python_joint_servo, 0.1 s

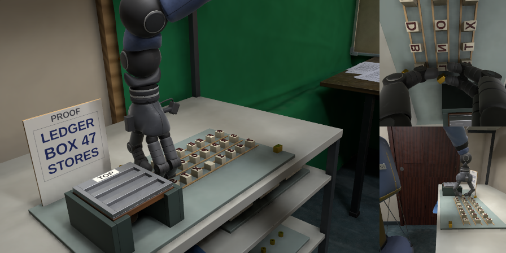R joints 122 18 -126 105 -58 22 -7, 746 -41 28, 0 0 -100, -100 -2 0, 14, tips 0 -20 158, 15 17 160, -15 16 159. Torso joints 555. Base. Camera 125 316 421, 74 -56 -37, -62 -79 -5
arm.servo_j([2.122, 0.316, -2.204, 1.833, -1.013, 0.390, -0.128])
arm.gripper.move(0.014)
arm.move_thumb(0.000, -0.020, 0.158)
arm.move_index(0.015, 0.017, 0.160)
arm.move_middle(-0.015, 0.016, 0.159)
torso.move(0.555)
base.move(0.000, 0.000, 0.000)

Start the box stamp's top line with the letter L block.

arm.servo_j([2.123, 0.316, -2.203, 1.832, -1.013, 0.391, -0.128])
arm.gripper.move(0.000)
arm.move_thumb(0.000, -0.017, 0.157)
arm.move_index(0.015, 0.014, 0.159)
arm.move_middle(-0.015, 0.014, 0.159)
